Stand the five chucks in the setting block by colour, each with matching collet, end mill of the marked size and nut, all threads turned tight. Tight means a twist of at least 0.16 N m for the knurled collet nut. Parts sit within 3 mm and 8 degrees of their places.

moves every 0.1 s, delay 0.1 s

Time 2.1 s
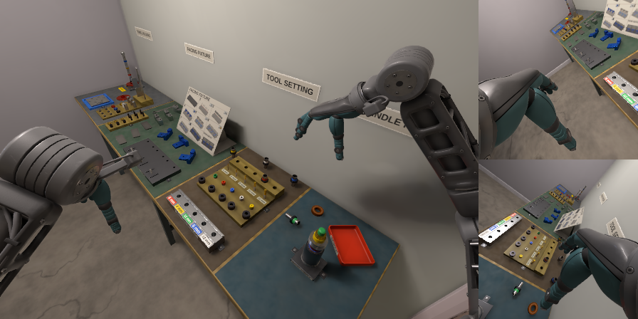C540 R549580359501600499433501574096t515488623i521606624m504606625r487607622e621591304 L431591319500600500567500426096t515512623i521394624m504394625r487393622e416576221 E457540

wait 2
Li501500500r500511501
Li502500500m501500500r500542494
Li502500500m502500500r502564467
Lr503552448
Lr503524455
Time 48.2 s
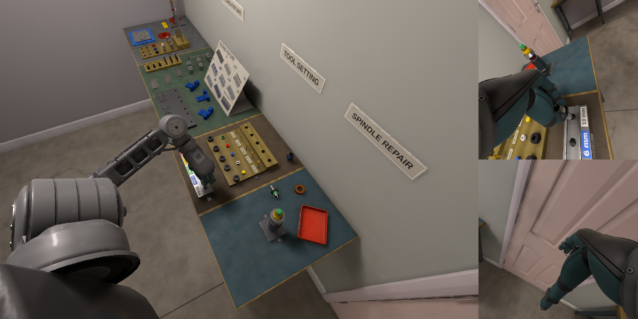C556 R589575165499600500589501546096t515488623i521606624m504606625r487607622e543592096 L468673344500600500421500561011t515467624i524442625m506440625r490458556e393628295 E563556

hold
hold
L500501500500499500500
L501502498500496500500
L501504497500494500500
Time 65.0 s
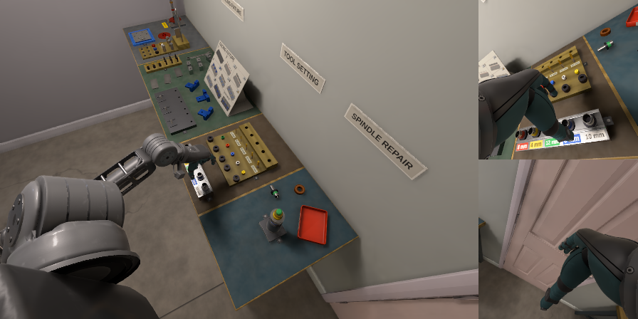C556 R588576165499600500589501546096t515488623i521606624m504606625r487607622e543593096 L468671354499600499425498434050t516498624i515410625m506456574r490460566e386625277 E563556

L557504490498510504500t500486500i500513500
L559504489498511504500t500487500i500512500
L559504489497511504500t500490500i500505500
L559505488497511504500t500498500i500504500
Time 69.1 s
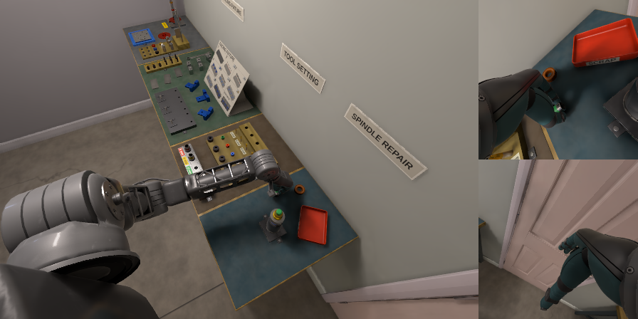C556 R589576165499600500589501546096t515488623i521606624m504606625r487607622e543593096 L535693341481598493407480470000t516463623i517442624m506456569r490460561e436642310 E563556

L501488501t500501500i500501500m500500497
L500482501t499504502i499497501m500500497r500499498
L500479500m500499499r500499499
L500479500t500501501i500499501
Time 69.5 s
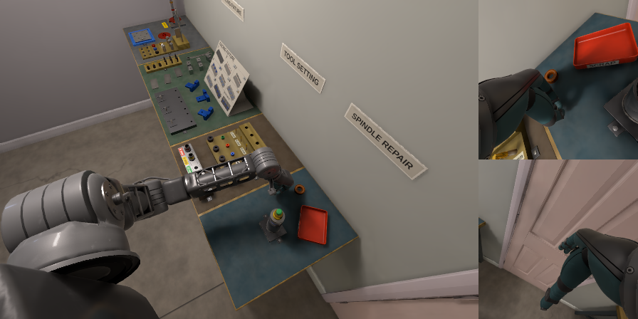C556 R589576165499600500589501546096t515488623i521606624m504606625r487607622e543592096 L535689341481598493407480470000t516461622i517445623m506456566r490459558e436641311 E563556

L501478500t500497500i500502500
L500480500t500499501i500499501m500501509r500502508
L500487500t500499501i500500501
L500495500t500499501i500500501r500501507
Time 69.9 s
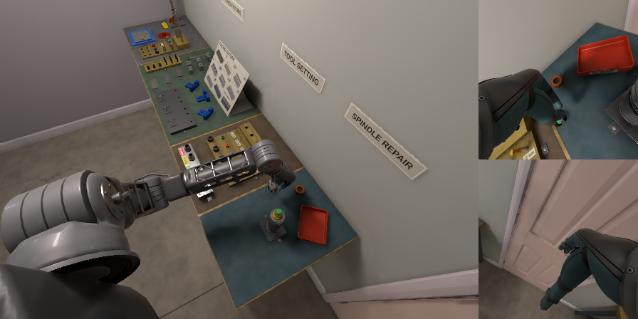C556 R589576165499600500589501546096t515488623i521606624m504606625r487607622e543593096 L535680341481598494407480470000t515461623i516444624m507456567r490459559e436640313 E563556

Lt500497501i500502501
L500500500t500500501i500500501
L499501501500501499500t500517500i499486500
L498502503501503497500
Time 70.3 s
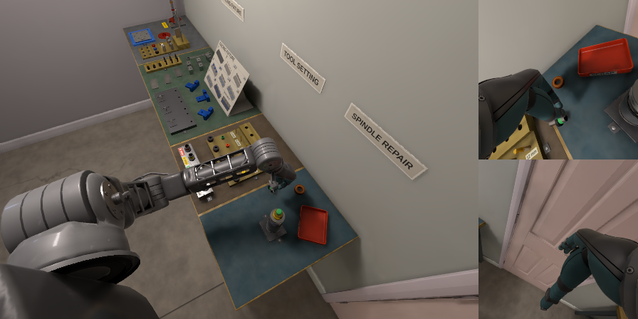C556 R589576165499600500589501546096t515488623i521606624m504606625r487607622e543593096 L535679341481598493407480470000t515460625i516443626m507457574r490460566e436640314 E563556

L496504505502505494500t500514499
L495505506502506492500
L494506506502507492500
L494506507502507492500
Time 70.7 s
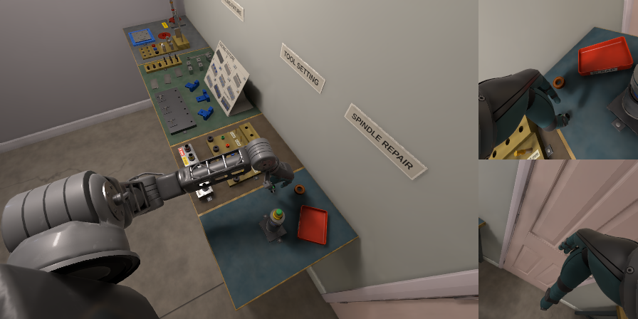C556 R589576165499600500589501546096t515488623i521606624m504606625r487607622e543593096 L534681343489599497404488476019t515477624i515430625m507457574r490460566e430639313 E563556

L495506507502507492500
L495505506501506493500
L497503504501504495500
hold
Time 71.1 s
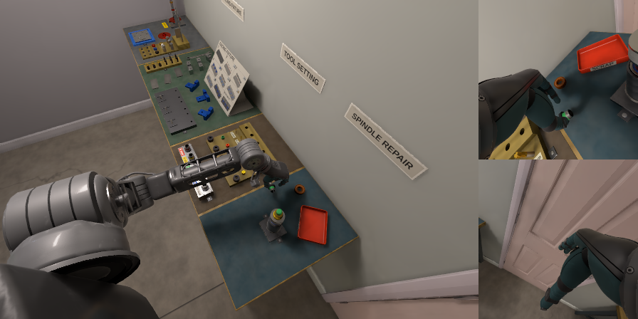C556 R589576165499600500589501546096t515488623i521606624m504606625r487607622e543593096 L532683345499600500401499485019t515477624i515430625m507457574r490460566e424638313 E563556

hold
hold
L500506500
L500512500
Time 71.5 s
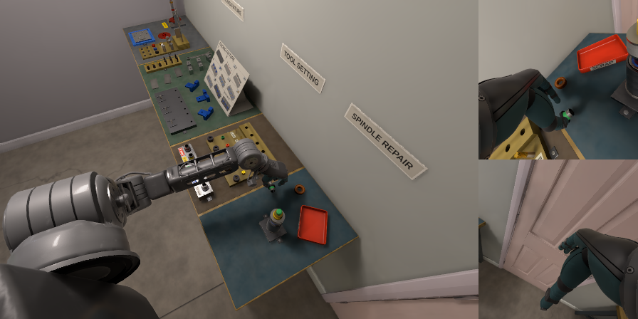C556 R589576165499600500589501546096t515488623i521606624m504606625r487607622e543593096 L532683346500600500401500485019t515477624i515430625m507457574r490460566e424638313 E563556

L500516499
L500515500
L500513500
L500511500
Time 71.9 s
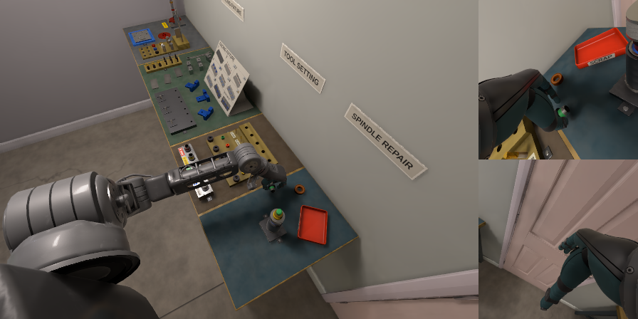C556 R589576165499600500589501546096t515488623i521606624m504606625r487607622e543592096 L532689346500600500401500485019t515477624i515430625m507457574r490460566e425639311 E563556

L501507500
L501505500
hold
hold
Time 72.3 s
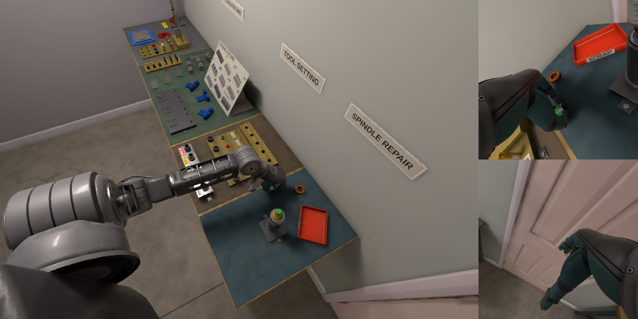C556 R589576165499600500589501546096t515488623i521606624m504606625r487607622e543593096 L532692346500600500401500485019t515477624i515430625m507457574r490460566e425639311 E563556

hold
Lt500495500i500505500
hold
Li500505500
Lt500496500i500505500
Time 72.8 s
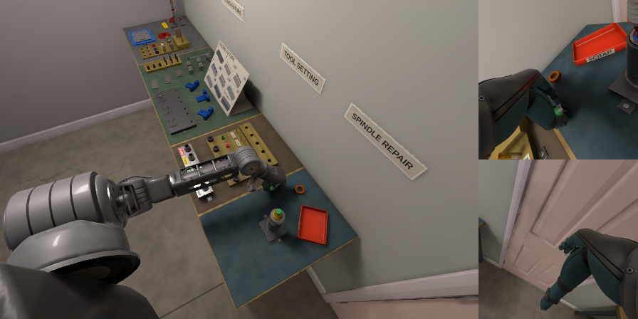C556 R589576165499600500589501546096t515488623i521606624m504606625r487607622e543592096 L532692346500600500401500485012t515473624i516434625m507457574r490460566e425639311 E563556

Li500505500
Lt500497500i500505500
Lt499496500i500506500
Lt500501500i500501500
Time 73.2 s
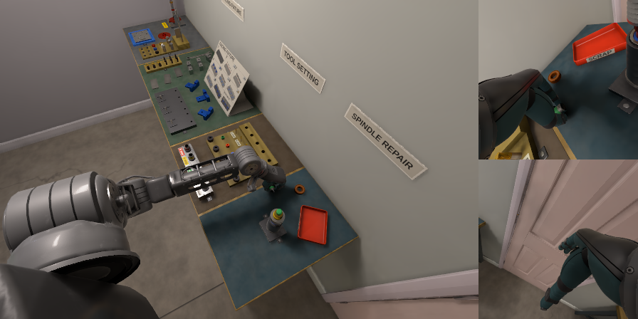C556 R589576165499600500589501546096t515488623i521606624m504606625r487607622e543593096 L532692346500600500401500485008t515470624i515439626m507457574r490460566e425639311 E563556

Lt500496499i501505498m500500499r500500499
Lt501491498i501508497m500500497r500500497
Lt501489497i501509497
Lt501489497i501509497m500500497r500500497
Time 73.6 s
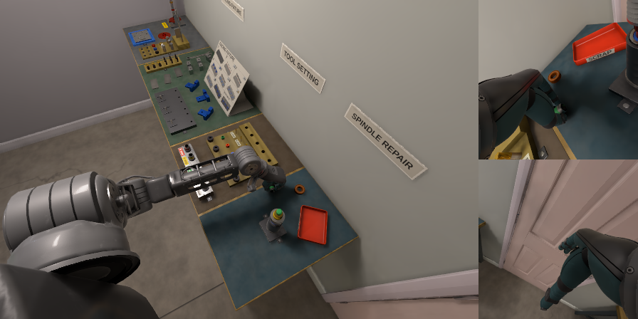C556 R589576165499600500589501546096t515488623i521606624m504606625r487607622e543593096 L532692346500600500401500485006t515469624i516440625m507456572r490460564e425639311 E563556

Lm500500497r500500497
Li502510497m500500497
Lm500500497r500500497
hold
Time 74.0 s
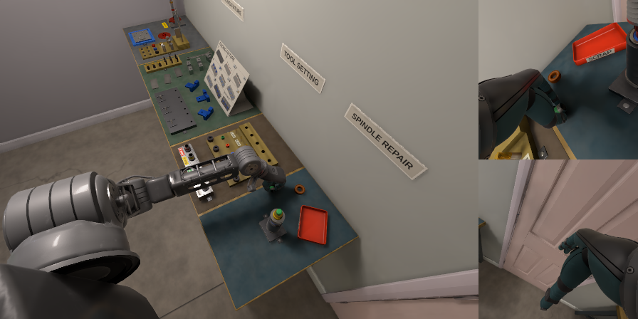C556 R589576165499600500589501546096t515488623i521606624m504606625r487607622e543592096 L532692346500600500401500485006t515469624i516440625m507456569r490459560e425639311 E563556

Li501510497m500500497r500499497
hold
Lm500500497r500499498
hold
